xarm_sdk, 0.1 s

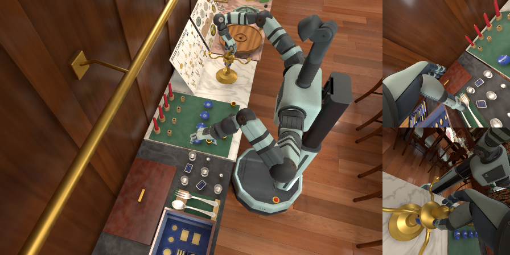R 452 -396 227, 1 0 -100, -86 50 -1, 41, tips 12 12 105, 20 66 106, 5 67 106, -8 34 55. L 424 368 355, 0 0 -100, -100 -1 0, 81, tips 13 10 103, 18 -89 104, 3 -89 105, -11 -90 102. Base. Camera 295 947 1344, 17 -53 -83, -96 -27 -2
right.set_servo_cartesian([452.3, -395.9, 227.0, -179.4, 0.3, -120.2])
right.set_gripper_position(435)
right.move_thumb(12.2, 12.5, 104.6)
right.move_index(19.5, 66.2, 105.5)
right.move_middle(4.8, 66.5, 105.7)
right.move_ring(-8.2, 33.8, 55.4)
left.set_servo_cartesian([424.0, 367.6, 355.4, -179.9, 0.3, -89.7])
left.set_gripper_position(850)
left.move_thumb(12.6, 10.3, 103.3)
left.move_index(17.7, -89.0, 104.3)
left.move_middle(3.4, -89.5, 105.3)
left.move_ring(-10.5, -90.1, 102.1)
base.move(0.0, 0.0, 0.0)

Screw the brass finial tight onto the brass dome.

right.set_servo_cartesian([452.1, -393.6, 227.6, -180.0, 0.0, -93.4])
right.set_gripper_position(434)
right.move_thumb(12.4, 12.6, 104.6)
right.move_index(20.0, 66.6, 105.5)
right.move_middle(4.7, 67.2, 105.6)
right.move_ring(-8.2, 33.8, 55.6)
left.set_servo_cartesian([424.0, 368.7, 354.6, -179.9, 0.2, -89.7])
